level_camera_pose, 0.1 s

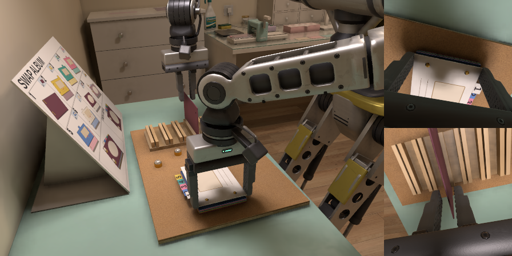R -28 288 759, 0 100 0, -96 0 -28, 19. L 36 364 445, -1 100 1, -96 0 -29, 94. Base. Camera 404, -2 45 89, 100 5 0
R493572440500600500404500472019 L509591361499600501404500471094 B500500500

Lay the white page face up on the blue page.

R493573440 L509592361499600500404499471089
